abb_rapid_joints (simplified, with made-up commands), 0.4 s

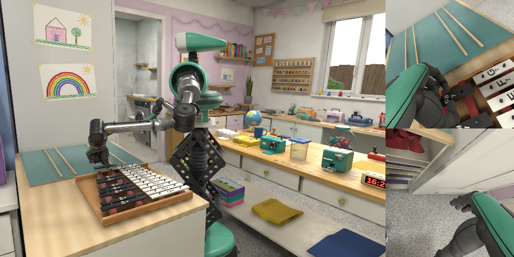R joints -15 8 0 138 0 -97 0, 316 -242 64, -24 -14 -96, 97 1 -24, 96, tips 15 -12 123, 21 106 124, 4 106 125, -13 107 122, -28 104 102. L joints -14 60 21 80 101 -83 -67, 336 497 65, -16 -15 -98, -66 75 0, 8, tips 18 -30 107, 18 -62 108, 7 -45 63, -10 -43 56, -22 -42 51. Torso joints 324. Base. Camera -96 1436 442, 7 -98 -20, -100 -8 3
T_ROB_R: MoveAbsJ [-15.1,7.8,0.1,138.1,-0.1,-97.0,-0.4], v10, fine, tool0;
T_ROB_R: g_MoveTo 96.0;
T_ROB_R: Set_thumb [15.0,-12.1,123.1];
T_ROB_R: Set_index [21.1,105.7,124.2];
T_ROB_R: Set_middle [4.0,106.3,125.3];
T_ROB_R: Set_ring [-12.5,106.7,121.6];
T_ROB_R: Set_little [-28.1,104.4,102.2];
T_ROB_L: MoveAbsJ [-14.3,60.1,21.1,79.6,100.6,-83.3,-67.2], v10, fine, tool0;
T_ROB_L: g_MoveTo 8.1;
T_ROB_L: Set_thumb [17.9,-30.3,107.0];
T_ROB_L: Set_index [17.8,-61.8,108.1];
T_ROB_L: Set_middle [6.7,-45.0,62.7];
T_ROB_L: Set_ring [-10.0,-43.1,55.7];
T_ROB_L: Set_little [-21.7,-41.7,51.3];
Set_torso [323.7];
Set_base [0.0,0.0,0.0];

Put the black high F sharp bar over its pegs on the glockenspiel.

T_ROB_R: MoveAbsJ [-15.1,7.8,0.1,138.2,-0.2,-96.9,-0.4], v10, fine, tool0;
T_ROB_R: Set_thumb [14.9,-12.0,123.1];
T_ROB_L: MoveAbsJ [-12.6,59.6,18.1,79.7,99.4,-81.8,-66.5], v40, fine, tool0;
T_ROB_L: g_MoveTo 0.0;
T_ROB_L: Set_thumb [18.1,-39.3,102.3];
T_ROB_L: Set_index [19.8,-51.1,102.8];
T_ROB_L: Set_ring [-10.2,-43.4,55.4];
T_ROB_L: Set_little [-21.0,-40.8,52.0];
Set_base [-0.2,0.1,0.0];
